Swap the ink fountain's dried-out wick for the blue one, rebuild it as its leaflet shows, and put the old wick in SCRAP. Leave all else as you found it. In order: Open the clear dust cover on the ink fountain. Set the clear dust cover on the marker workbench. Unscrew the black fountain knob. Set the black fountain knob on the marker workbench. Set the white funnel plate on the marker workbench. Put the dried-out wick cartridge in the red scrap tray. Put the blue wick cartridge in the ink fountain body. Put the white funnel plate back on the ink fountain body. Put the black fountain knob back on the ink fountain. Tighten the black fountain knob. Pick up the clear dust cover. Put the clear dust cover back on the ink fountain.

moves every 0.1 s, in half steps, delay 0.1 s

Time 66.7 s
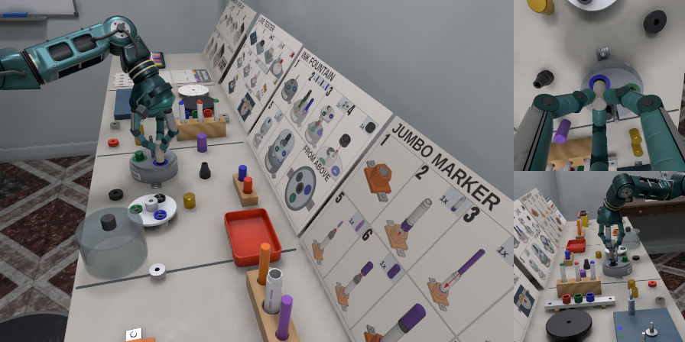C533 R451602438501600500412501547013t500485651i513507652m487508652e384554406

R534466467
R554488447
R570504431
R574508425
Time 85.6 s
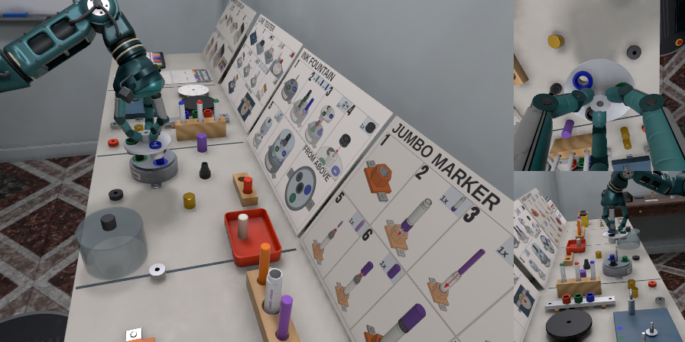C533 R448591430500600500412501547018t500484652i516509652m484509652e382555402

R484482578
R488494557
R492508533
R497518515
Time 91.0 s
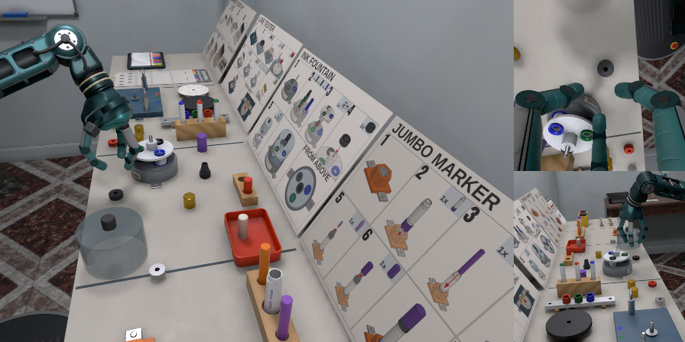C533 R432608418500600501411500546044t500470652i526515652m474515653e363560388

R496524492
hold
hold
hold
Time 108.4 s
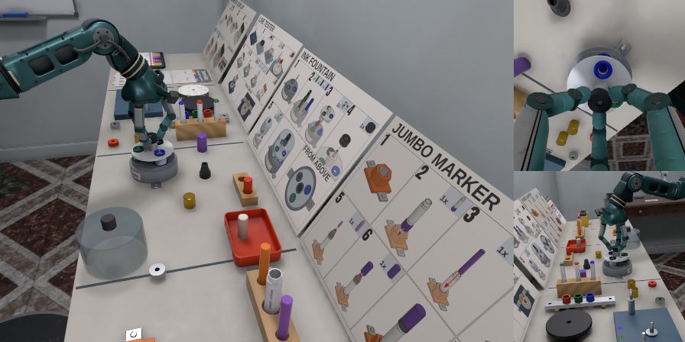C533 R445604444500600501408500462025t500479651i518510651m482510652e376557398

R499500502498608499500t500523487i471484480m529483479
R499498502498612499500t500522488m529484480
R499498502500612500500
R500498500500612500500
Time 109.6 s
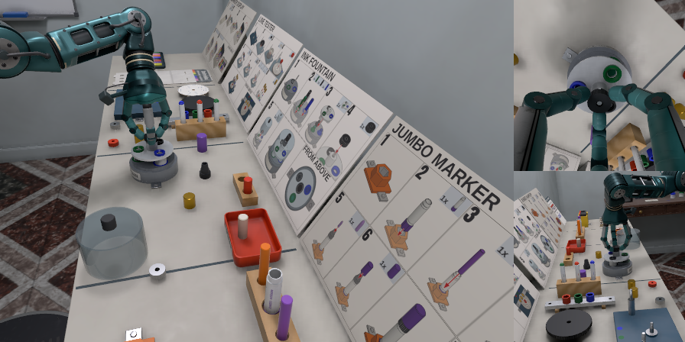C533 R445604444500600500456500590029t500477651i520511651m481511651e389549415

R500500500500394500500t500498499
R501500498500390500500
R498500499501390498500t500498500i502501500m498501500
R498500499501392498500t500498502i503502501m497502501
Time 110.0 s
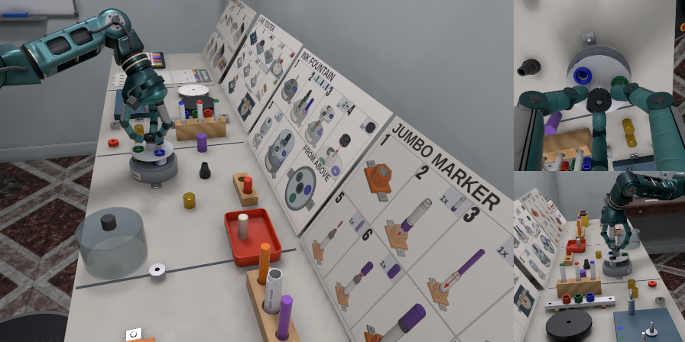C533 R445604444499600500409499540032t500475650i521512651m479512651e382554408

R501500498501392498500t500498502
R503500499501398498500i499500501m501499501
R501500498501432498500t500504500i496498500m504498500
R501500498501470498500t500505500
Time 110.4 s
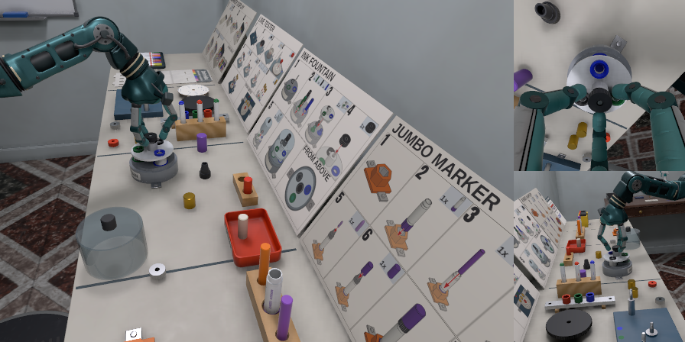C533 R445604444500600500407500464034t500474652i522513652m478513653e376557399

R500500500502490501500t500505500i496498500m504497500
R500502500502494501500t500505500i496498500m504498500
R500500500500494500500t500505500i501500500m504498500
R498500499500502500500t500507497i490494495m510494495
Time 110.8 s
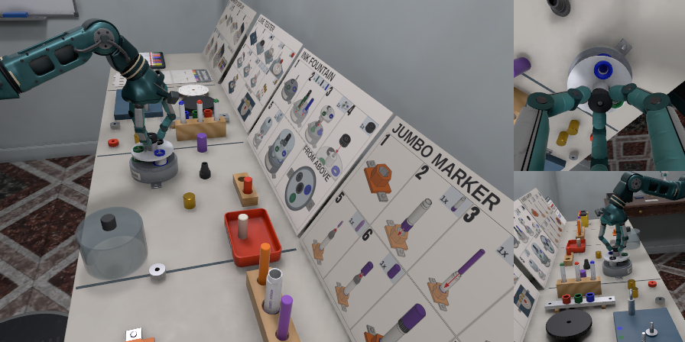C533 R445604444500600501409500458027t500479653i520511653m481511653e376557398

R498502499499542502500t500515492i479488488m521488488
R498502499499586502500t500518490i476486486m523487485
R500500500500608500500t500519490i477487486m523487485
R499500502500610500500t500521489i474485484m526485483
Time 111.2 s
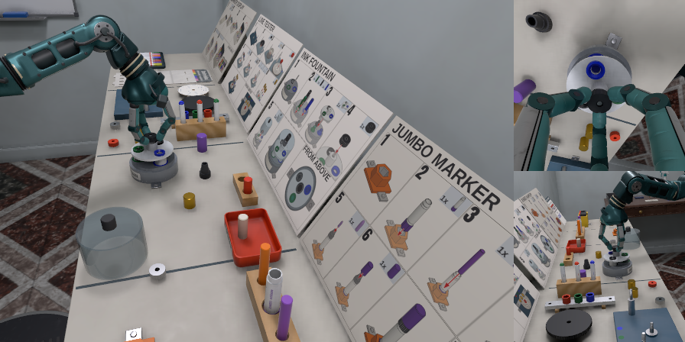C533 R445604444499600501400499508023t500480652i518510651m483510652e378556403

R499498502498612499500t500523487i472484481m528484480
R499498502499612502500t500524486i471483479m530483478
R499498502499612502500
R499498502500604500500m529483479
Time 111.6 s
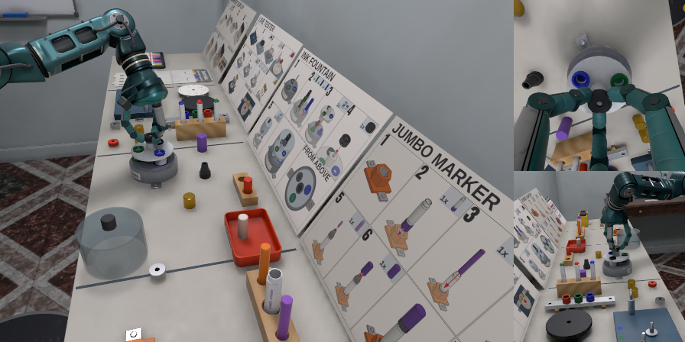C533 R445605444500600501431499572022t500481651i517510651m483510651e384553410

R499498502498564499500
R499498502499522502500
hold
hold
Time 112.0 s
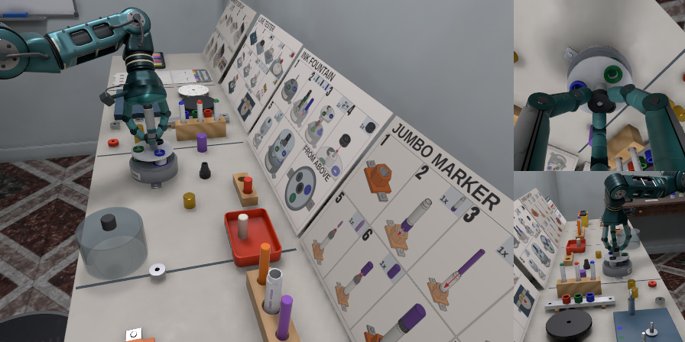C533 R445605444500600500464500593022t500481651i517510651m483510651e390548415

R499498502500504500500t500512494i484491492m516491491
R499498502500506500500t500499500i499500500m501500500
R499498502500506500500i501500500m499500500
R500498500500500500500t500499500i501501500m499501500
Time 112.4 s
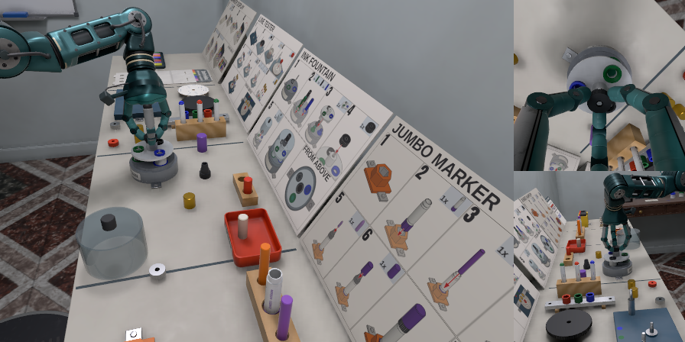C533 R445604444500600500467500594026t500478652i519511652m482511652e391548416

R500500500500460500500t500499499i501501499m499501499
R500500500502416501500t500498499i502501499m498501499
R498500499500394500500t500495500i504503500m495503500
R498500499501390498500t500495501i505503501
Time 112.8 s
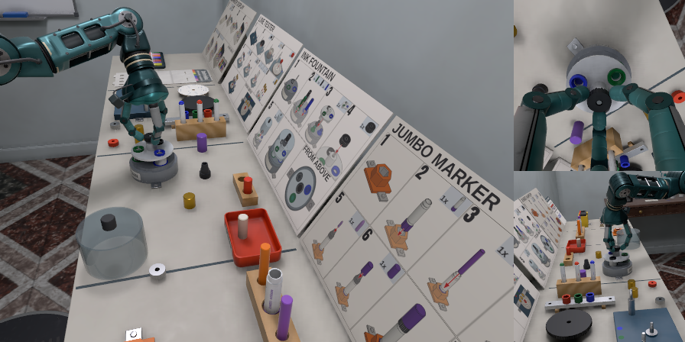C533 R445604444499600500425499566032t500475651i521512651m479512651e385552411

R498500499501390498500i503502501
R501500498501390498500m498501501
R501502498501392498500
R501502498501398498500t500503500i498499500m501499500
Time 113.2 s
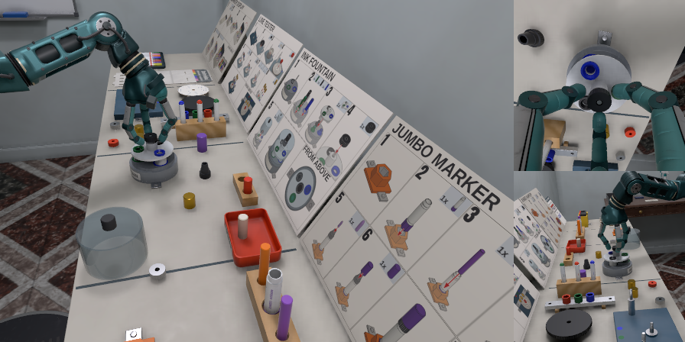C533 R445604444499600500400499501039t500472652i524514652m476514652e379556403

R501500498501432498500t500508500i493496500m507496500
R501500498500472500500t500502499i497498499m503498499
R500500500500490500500t500510496i487492494m514492494
R500500500500494500500t500504500i497498500m503499500
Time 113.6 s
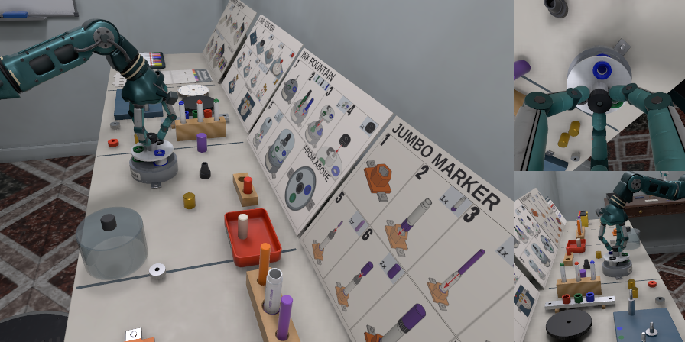C533 R445604444500600500409500460027t500478651i519511651m481511651e376557399

R500500500500494500500t500499501i502501501m498501501
R500498500502502501500t500506497i490494495m510494495
R498500499502542501500t500516491i477487486m523487486
R500502500500586500500t500523487i470483479m530483479
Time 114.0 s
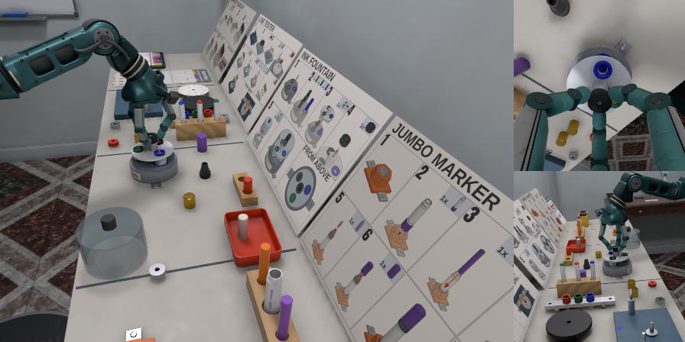C533 R445604444500600501405500469024t500480651i518510651m482510651e376557399

R499500502498606499500
R499498502500612500500i472484481
R500498500500612500500m528484481
R500498500499612502500
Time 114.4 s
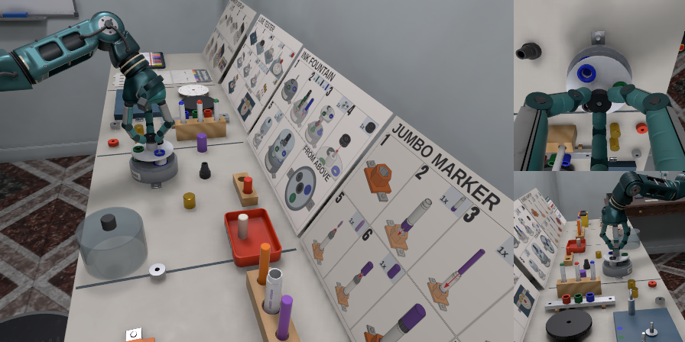C533 R445605444500600501407500538023t500480650i517510650m483510651e379555405

R499498502499612502500
R499498502499604502500t500516492i478488487m522488487
R500498500499568502500t500506498i492496497m508496497
R500498500499530502500t500499500i501500500m499500500
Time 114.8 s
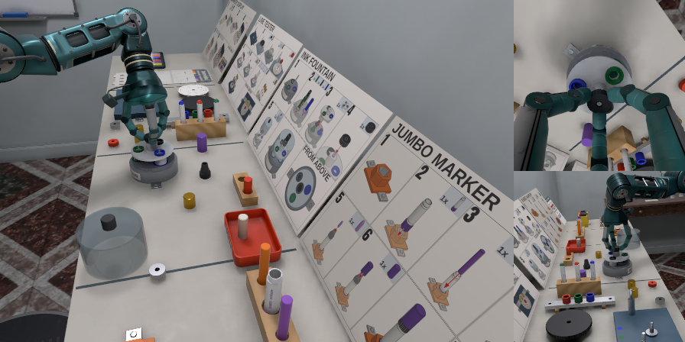C533 R445605444500600500460500592023t500480651i517510651m483510651e389549414

R500498500500510500500t500499500
R500500500500498500500t500499499i501501499m499501499
R500500500500458500500t500498499i501501499m499501499
R499500502500416500500m498501500
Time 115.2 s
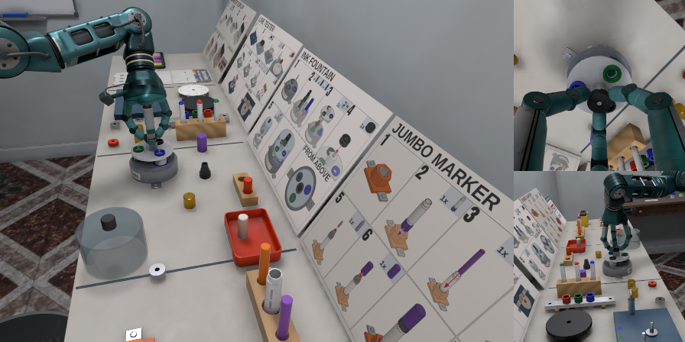C533 R445604444500600500456500590029t500477651i520511651m481511651e389549415

R498500499500394500500t500498500i501501500
R498500499500390500500t500499500
R499500497501392498500t500499501m498501501
R501500498501392498500t500498501i502501501m498501501
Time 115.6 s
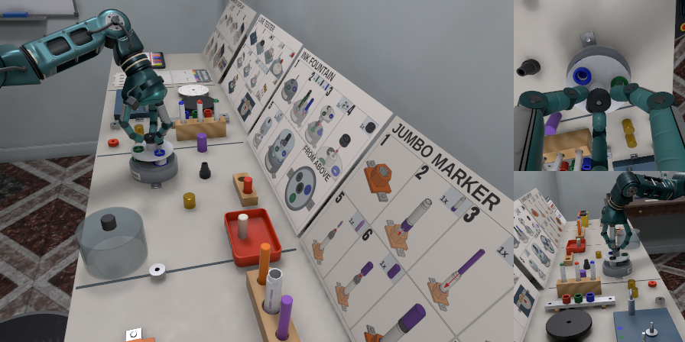C533 R445604444499600500405499531032t500475651i521512651m479512651e380555406

R501500498501390498500t500497502i503502502m497502501
R500500500501396498500t500500502i501500502m501500501
R500500500501434498500t500506501i498499501m503498501
R501500498500472500500t500505500i496498500
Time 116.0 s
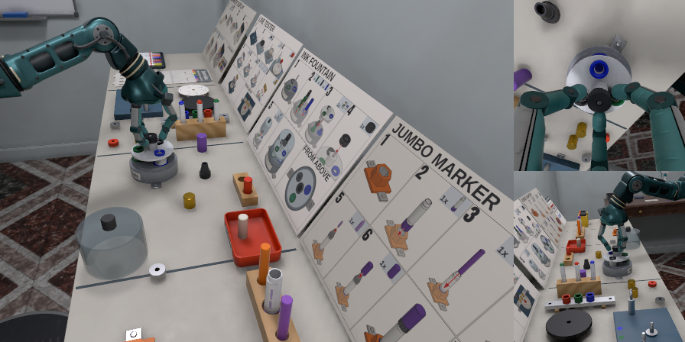C533 R445604444500600500406500466035t500474653i523513653m478513652e376557400

R500500500502490501500t500506500i495497500m505497500
R500500500502494501500t500501500i495497500m505497500
R500500500500494500500t500501499i499499499m502499499
R500502500500502500500t500511495i487492493m513492493
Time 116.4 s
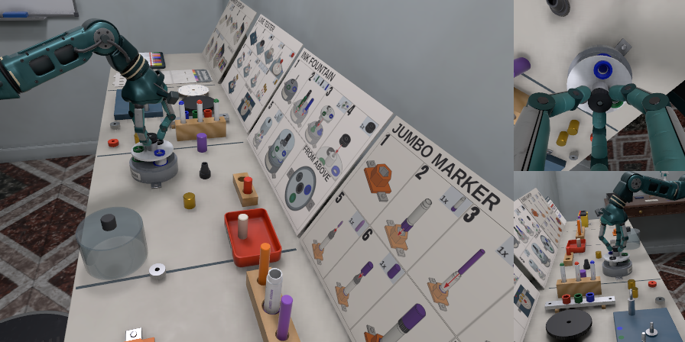C533 R445604444500600500409500458027t500478653i519511653m481511653e376557398

R500502500500542500500t500519491i478487486m522487486
R500500500499586502500t500519491i477486486m523487486
R500500500500606500500t500520490i477486486m524486485
R499500502500610500500t500522488i474485483m527485482
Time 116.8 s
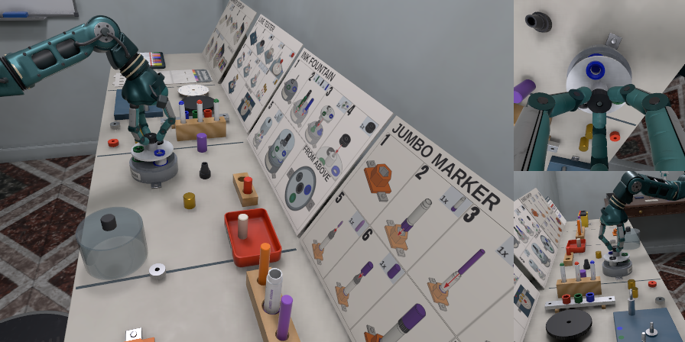C533 R445605444500600501400499508023t500480652i518510652m483510652e378556403

R499498502500612500500t500524486i471483480m529483479
R499498502499612502500t500525486i470483479m530482478
R499498502499612502500
R499498502497604501500t500519490i477486485m524486485
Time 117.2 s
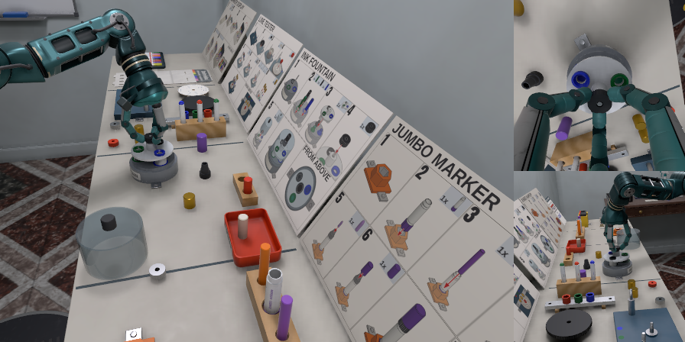C533 R445605444500600501439499579022t500481652i517510651m483510652e386551412

R499498502497568501500t500507497i492495496m509495496
R499498502499530502500t500499500i501500500m499500500
R500498500502510501500t500499500
R500498500502498501500t500499500i501501500m499501500
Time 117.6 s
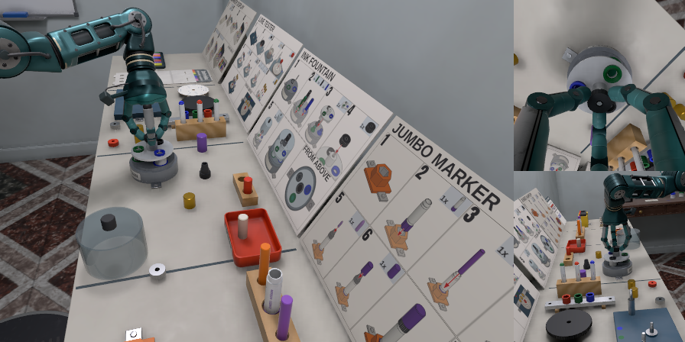C533 R445605444500600500467500594026t500479652i519511652m482511652e391548416

R499500502500458500500t500499500i501501500m499501500
R499502502500414500500t500495500i504502500m495503500
R498500499500394500500t500494500i505503500
R499500497500390500500t500495500i504502500
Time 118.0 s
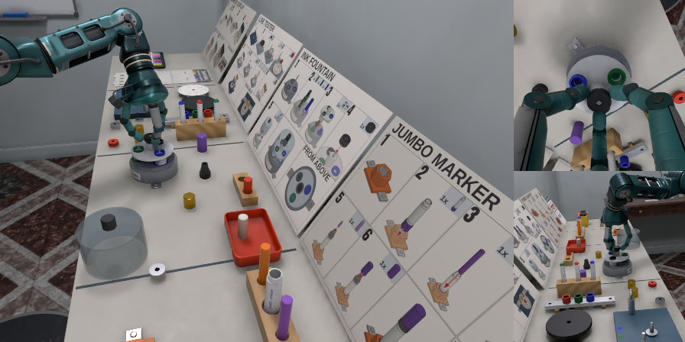C533 R445605444499600500425499566035t500474652i523513652m478513652e384552410

R499500497501392498500t500498500m498501500
R500500500501392498500
R500500500501390498500
R501500498501398498500t500503500i498499500m502499500
